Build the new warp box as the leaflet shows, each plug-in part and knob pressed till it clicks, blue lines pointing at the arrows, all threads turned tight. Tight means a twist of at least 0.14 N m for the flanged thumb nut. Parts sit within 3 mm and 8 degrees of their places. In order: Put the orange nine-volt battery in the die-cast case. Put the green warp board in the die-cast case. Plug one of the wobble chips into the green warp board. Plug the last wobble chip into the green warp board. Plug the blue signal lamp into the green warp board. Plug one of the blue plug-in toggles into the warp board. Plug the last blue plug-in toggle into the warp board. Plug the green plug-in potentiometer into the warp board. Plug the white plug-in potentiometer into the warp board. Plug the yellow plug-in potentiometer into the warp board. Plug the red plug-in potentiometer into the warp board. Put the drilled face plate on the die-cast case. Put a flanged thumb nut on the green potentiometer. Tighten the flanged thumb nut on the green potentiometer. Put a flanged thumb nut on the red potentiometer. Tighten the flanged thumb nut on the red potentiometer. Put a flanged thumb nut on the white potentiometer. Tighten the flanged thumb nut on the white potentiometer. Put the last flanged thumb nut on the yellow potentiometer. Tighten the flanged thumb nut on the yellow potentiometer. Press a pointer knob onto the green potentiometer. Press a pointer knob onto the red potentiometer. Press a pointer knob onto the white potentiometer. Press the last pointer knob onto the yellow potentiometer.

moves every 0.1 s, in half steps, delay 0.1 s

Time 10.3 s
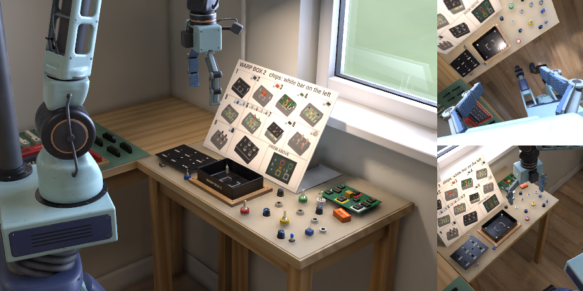C525 R492640622500600499537499407138e440542557

hold
B505502500
B517507500
B528511500
B531512500
B524510500
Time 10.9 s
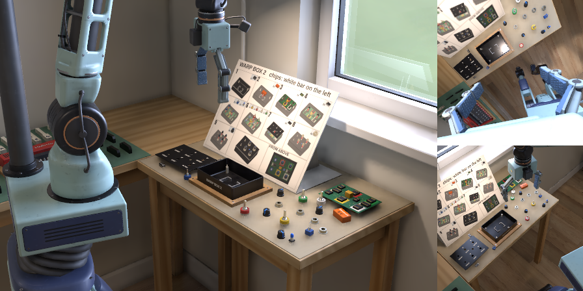C525 R497640626500600499537499407138e444541562

hold
hold
hold
hold
hold
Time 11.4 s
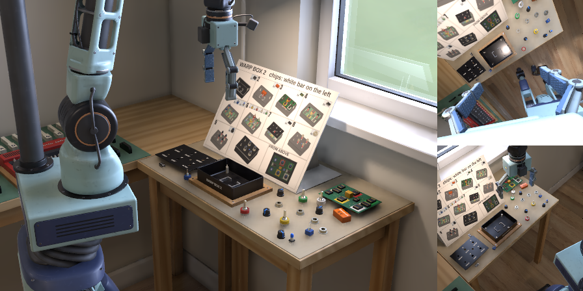C525 R501640631500600499537499407138e449542567

hold
R515512492500504502460
R537526486500510502460
R564544476499520506460
R583558468499528508460
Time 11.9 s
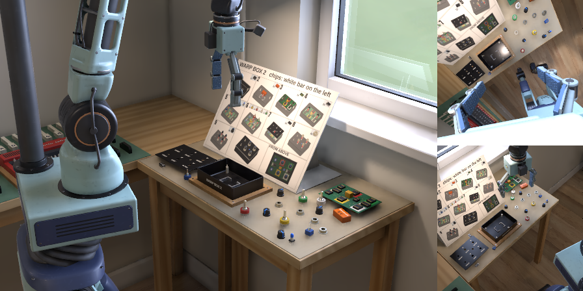C525 R507644629498600499532500405123e452542567

R594568462499536512460
R598570460498548516460
R598570460500558520460
R598572460503566522463
R598570460505574524500
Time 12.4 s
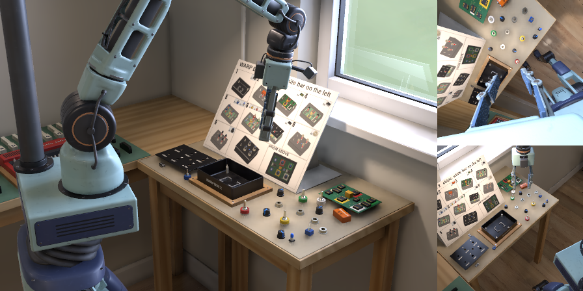C525 R533663618482598502488500401051e477552571

R598568462509578523500
R600570462515576520500
R598570462516570516500
R598568462516562512500
R600568464515552510500
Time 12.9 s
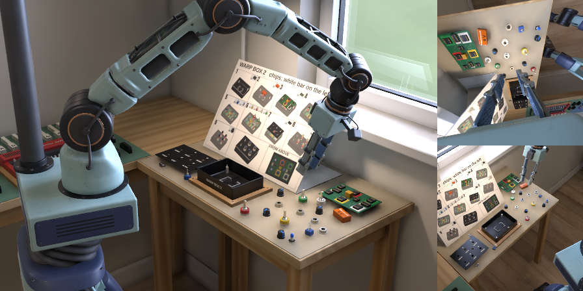C525 R557681609472592526431499427036e503573566

R598566464513540507500
R590562465510532503500
R568546476506522499500
R544530485504512500500
R523514493502506498500
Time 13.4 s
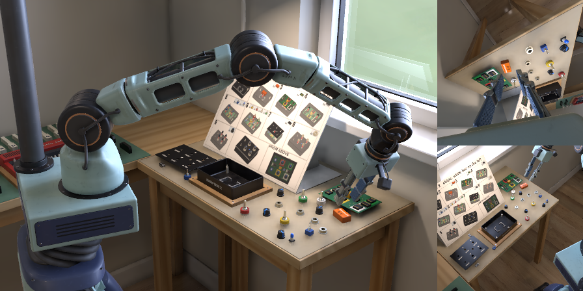C525 R580698599478587544410499456036e518597557

R510504499
hold
hold
hold
hold
hold
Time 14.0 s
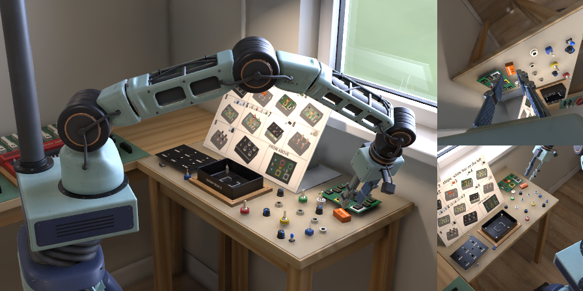C525 R584700598480587545409500459036e519601557

R495514509
R490530517
R487540524
R489542524
R490540521
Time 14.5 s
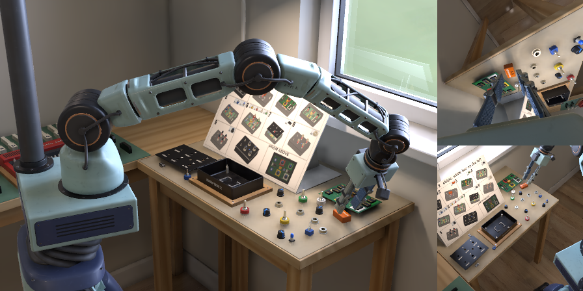C525 R581706602479587545409500459036e520602558

R492534517500498500500
R495520511
hold
R500500500
R500500500500500500481
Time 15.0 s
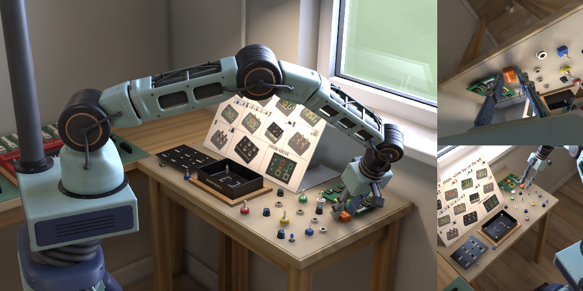C525 R580712605479587545409500458036e521606560

hold
hold
hold
hold
hold
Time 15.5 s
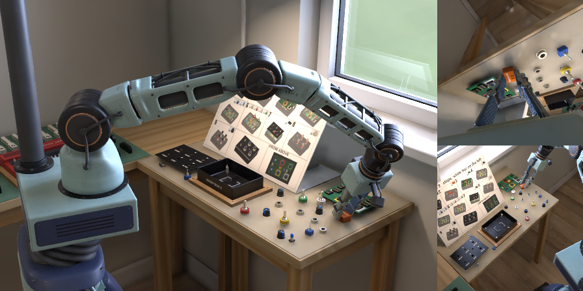C525 R580712605479587545409500458025e521606560

hold
hold
R500486500
R498472498
R485472496
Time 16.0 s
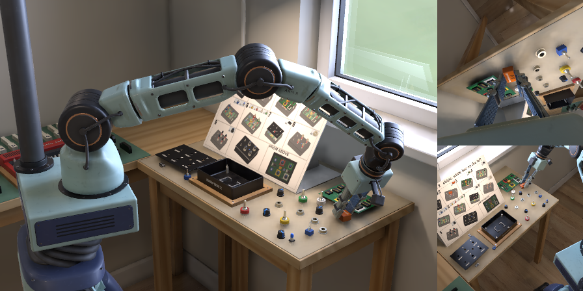C525 R580711605479587545409500458025e520605560

R475486493
R481508496
R494524499e503510492
R498520500
hold
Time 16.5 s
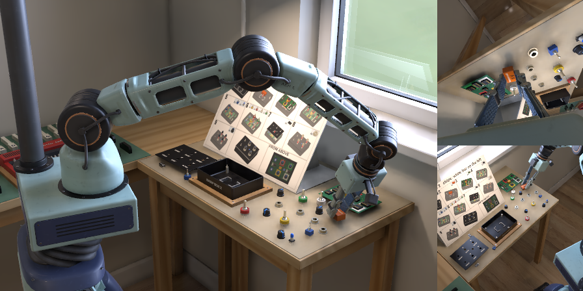C525 R576711604479587545409500458025e519600559

hold
R502500500
hold
hold
R500504500
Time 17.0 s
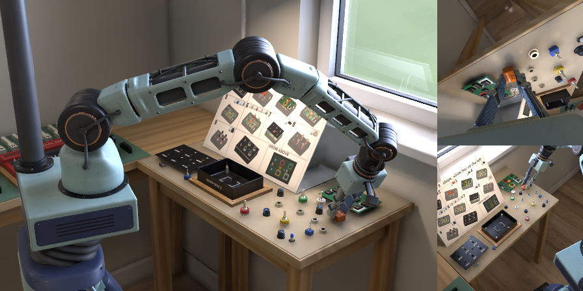C525 R576711604479587545409500458025e519601558

R500510500
R500510500
hold
R500500500
hold
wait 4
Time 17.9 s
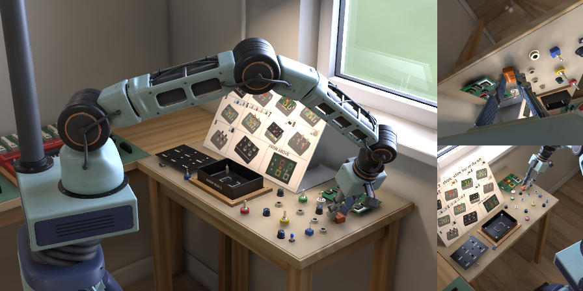C525 R576712604479587545409500458025e520602558

R500500500500500500510
hold
hold
hold
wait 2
R500484500
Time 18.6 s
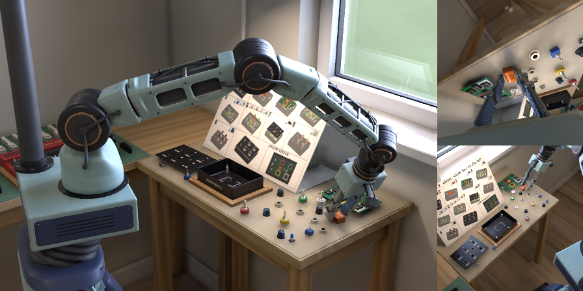C525 R576712604479587545409500458035e520602558

R500470500498500498500
R498464502487502493503
R497472504477500491500
R495476509468500488500
R495480509462500484500
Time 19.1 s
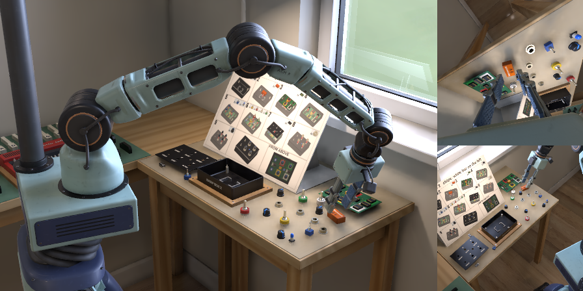C525 R576706605483591537409500458038e516593563

R495480509459500481500
R497484508459500481500
R498490504470500485500
R498492504479500490500
hold
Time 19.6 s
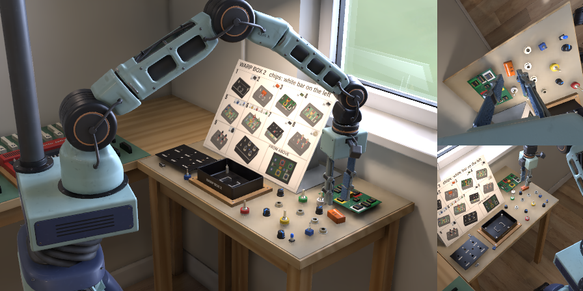C525 R575701607499600505409501458038e506582583

hold
R502500498
hold
hold
hold
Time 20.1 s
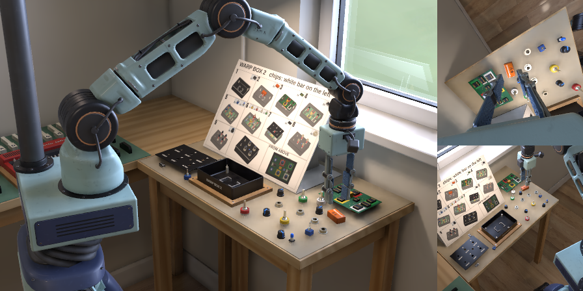C525 R575700606500600500409500458038e504582585

hold
R500522500500498500500
R502544500
R502552498
R502546498
R500526500
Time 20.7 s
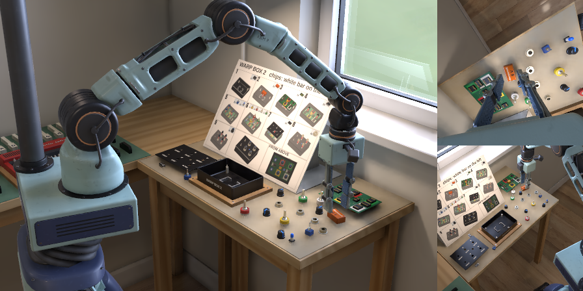C525 R575706606500600500409500457038e507586586

hold
hold
R500500500500500500479
hold
hold
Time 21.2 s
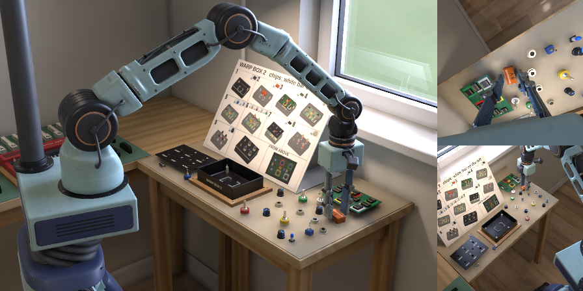C525 R575711606500600500409500458038e508588587

hold
hold
hold
hold
hold
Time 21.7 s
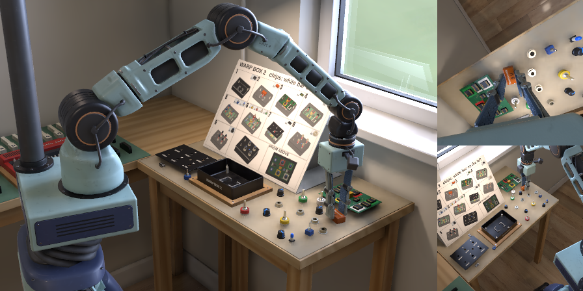C525 R575711606500600500409500458025e508588586

R500478500
R496454502
R487428508500498500500
R472420518
R440442539498496500500
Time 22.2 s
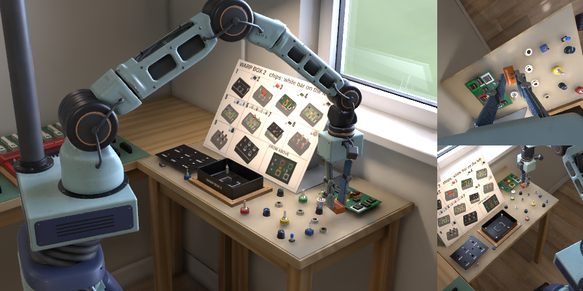C525 R574702607500600500410501457025e504582586

R408476557498494500500
R394494569500492500500
R394498569500490502500
R395500567500488502500
R395502567498486502500
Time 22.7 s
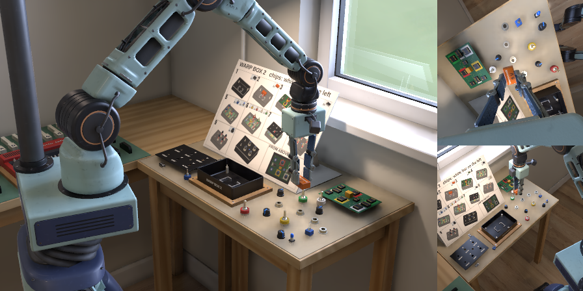C525 R551694622501600500413501451025e489568592

R392500570500486502500
R396500569500486502500e454482522
R394500569500488502500e456486521
R398504569500490502500
R412522557500492502500
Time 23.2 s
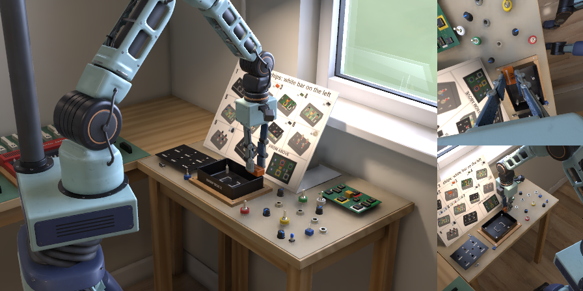C525 R522694641501600500419500441025e475562599

R435542542500494502500
R466552522500496500500
R489546507
R498528500
hold
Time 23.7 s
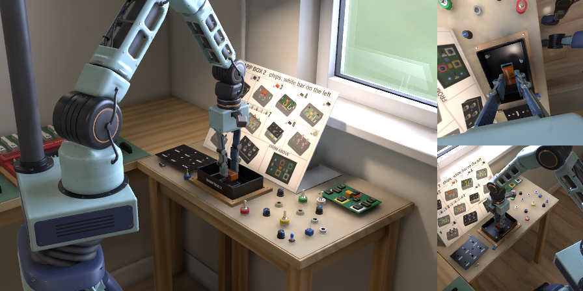C525 R507705651500600499422500437025e471566608

hold
hold
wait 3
R502502502
R504506503500498500500
R504508503
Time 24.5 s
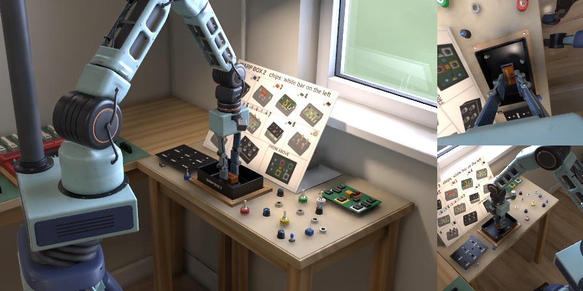C525 R508706651500600500423500437025e472567608

R502510502
R502510500
R500510500
R500510500
R500510500
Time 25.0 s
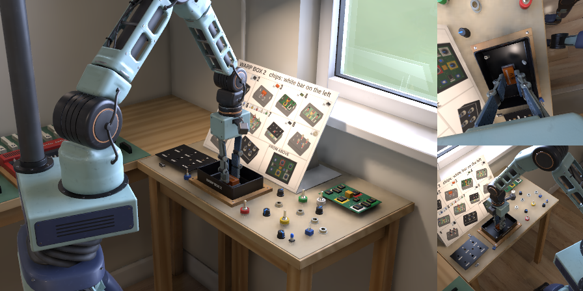C525 R508709651500600500423500436025e473569610

R500508500
hold
hold
R500500500
hold
hold
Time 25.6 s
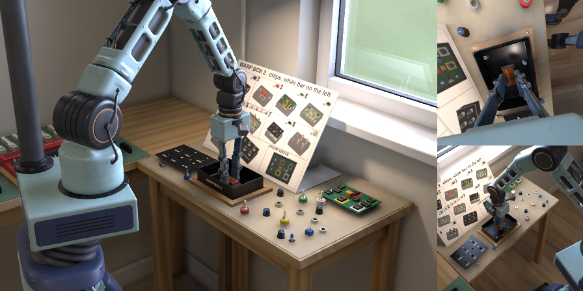C525 R508709651500600500423500436025e474570610

hold
R500500500500500500510
R500500500500500500507
hold
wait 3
R500482500
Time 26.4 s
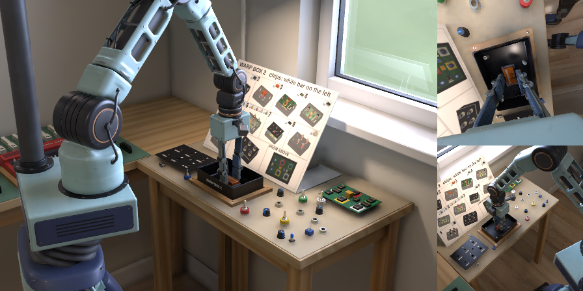C525 R508709651500600500423500436032e473570610

R504462498500500500493
R522442485
R547438472
R575460457
R596490444
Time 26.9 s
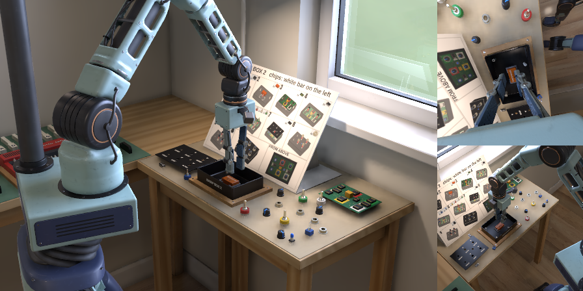C525 R512700649501600500423500436025e472564604

R605504439
R607506437
R605506437
R605504437
R605504439500502498500
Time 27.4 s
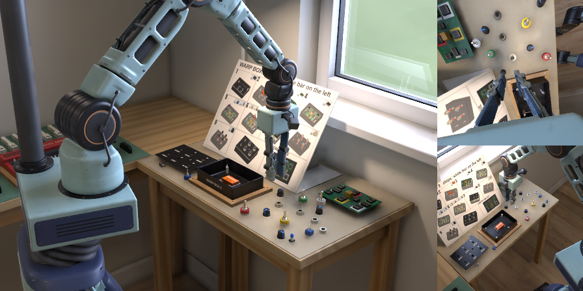C525 R541698631500600500423499436025e487569596

R606504443
R612506458
R613506484
R607506519
R593504549
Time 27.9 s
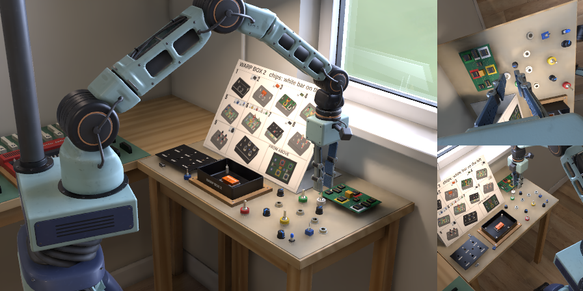C525 R568699619500600500422499437025e503583590

R567502550
R543502539502500498500
R521500520
R507498507
hold
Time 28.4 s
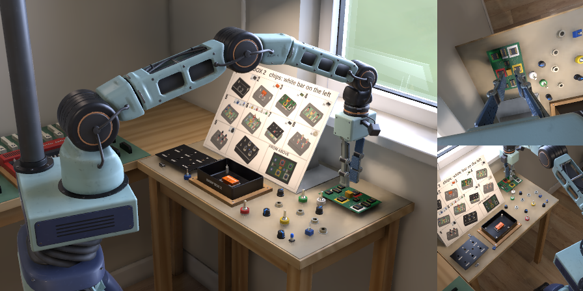C525 R587700629499600500422499437025e511604594

hold
hold
hold
hold
R500518500
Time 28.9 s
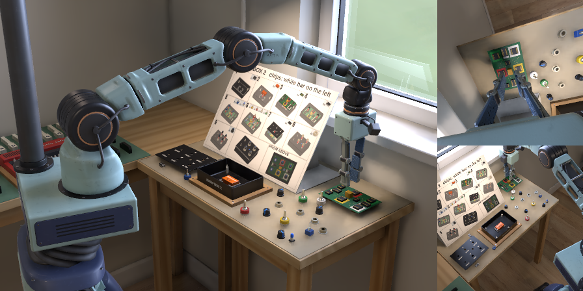C525 R587700629500600500422500437025e511603594

R502534500500498500500
R502542500
R502536500
R500524500
hold
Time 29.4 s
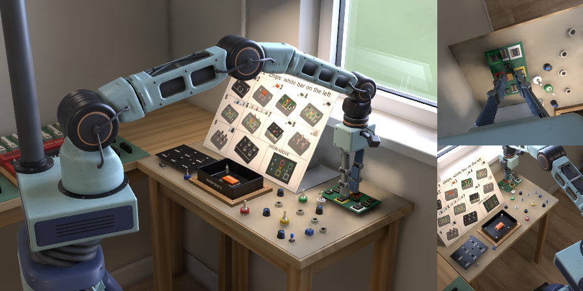C525 R588708629500600500423500436025e512608595

hold
R500500500500500500482
hold
hold
hold
hold
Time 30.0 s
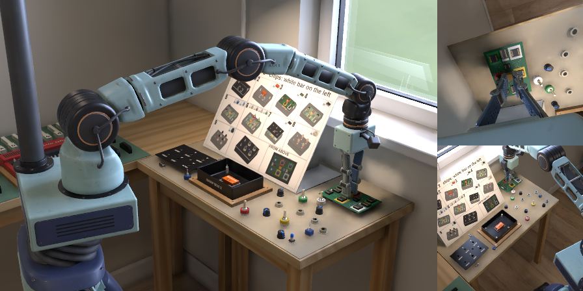C525 R588709629500600500423500436014e512608595

hold
hold
hold
hold
hold
R498480500
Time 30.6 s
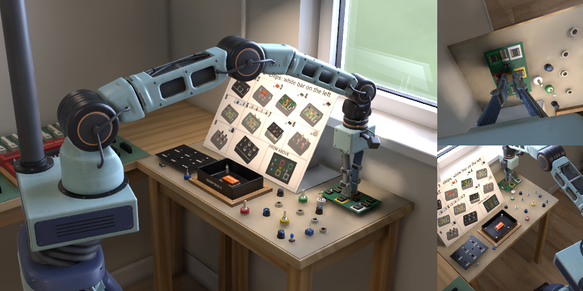C525 R588709629500600500423500436013e512608595

R496460498
R481438490
R461432479
R435450462
R411482450e452392470
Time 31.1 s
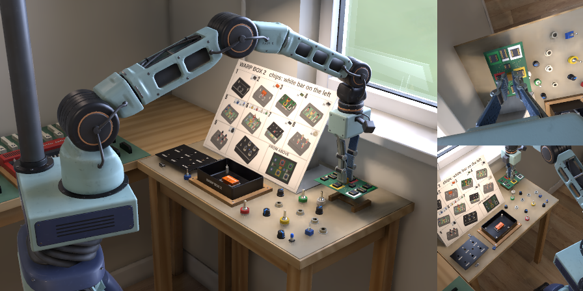C525 R583697627501600500423501436013e508595593

R397498452e448404470
R389500463498500502500
R387502496
R389502532
R398502557
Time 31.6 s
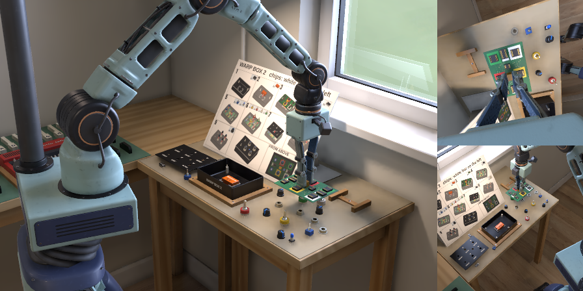C525 R553694619501600501423501436013e493569588

R401502568
R402500574
R404500572
R408500572
R406502572
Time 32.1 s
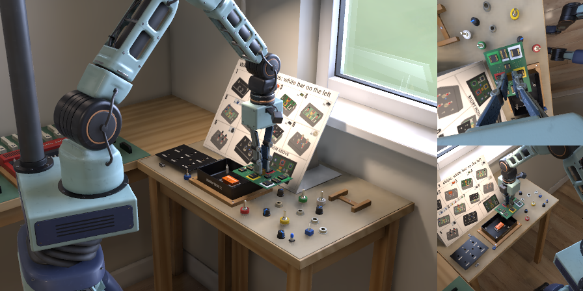C525 R526695638501600500423500436013e479563597

R413510565
R422522558
R452532536
R480538515
R496526502
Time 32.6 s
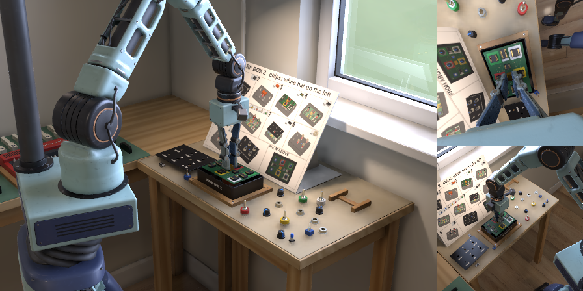C525 R508700652501600499423500436013e469564606

hold
hold
hold
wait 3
R502502502
R502506502
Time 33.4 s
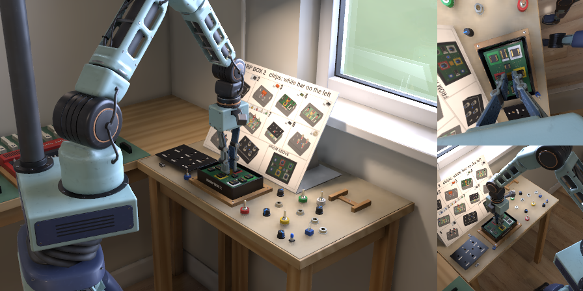C525 R507702652500600500423500436013e470566608

hold
R500502500
R500504500
R500506500
R500506500
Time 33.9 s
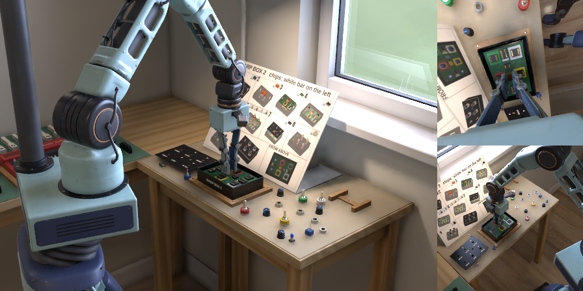C525 R508704652500600500423500436013e471566608

R500506500
hold
hold
hold
R500510500
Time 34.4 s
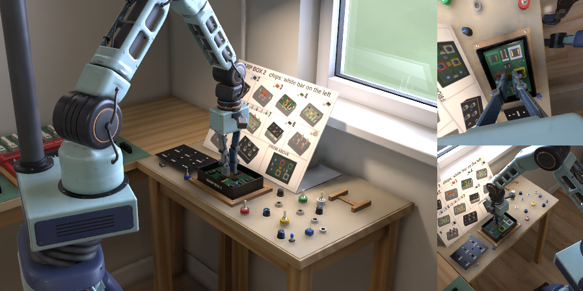C525 R508705652500600500423500436013e471567609

R500518500
R500526500
R500534500
R500536500
hold
